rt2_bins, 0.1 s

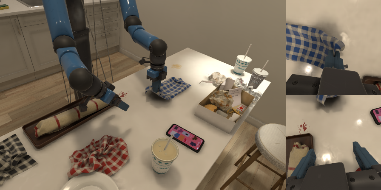R 596 -255 1037, 6 64 -76, 100 -1 7, 94. L 622 -16 999, 9 4 -99, -7 -100 -5, 4. Base. Camera 1043 -650 1560, -49 61 -63, 73 67 9

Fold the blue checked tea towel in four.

0 128 127 130 127 127 126 1 127 132 132 128 126 124 249 128 128 128
